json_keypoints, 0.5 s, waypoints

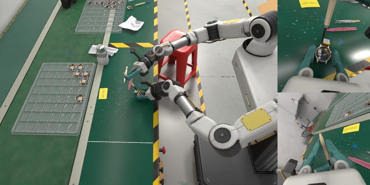R 638 -89 856, 70 70 -16, 53 -66 -53, 7. L 572 -64 766, 67 -36 -65, -47 -88 0, 40. Camera 522 625 1608, 6 -64 -77, -100 -5 -4
{"right": {"points": [553.5, -172.2, 875.5, 630.5, -79.9, 863.4, 644.8, -97.6, 849.2]}, "left": {"points": [491.4, -21.2, 843.5, 558.3, -90.8, 766.0, 586.5, -37.5, 766.0]}}

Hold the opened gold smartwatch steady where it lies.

{"right": {"points": [551.6, -169.0, 862.4, 631.3, -79.5, 850.3, 642.0, -92.7, 839.7]}, "left": {"points": [491.4, -21.3, 843.3, 559.7, -88.4, 765.9, 585.2, -40.1, 765.9]}}
